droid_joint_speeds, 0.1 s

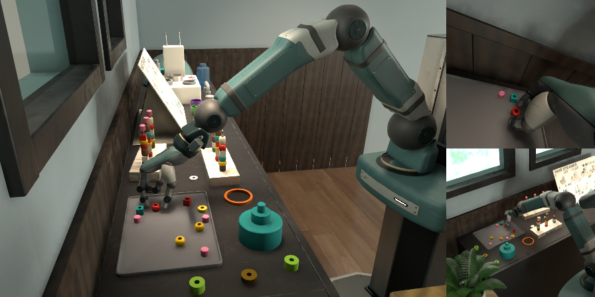R joints 5 36 91 12 31, 733 -26 21, 16 30 -94, 87 -49 0, 13, tips 15 27 124, 15 67 125, 7 43 74. Torso joints 477. Base. Camera 802 690 454, -28 -88 -39, -95 31 0

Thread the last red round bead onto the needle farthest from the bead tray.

[0.00, 0.00, 0.00, 0.00, 0.00, 0.92, 0.001, 0.051, 0.000, 0.001, -0.048, 0.001, 0.000, 0.000, 0.000, 0.000, 0.000, 0.000, 0.00]
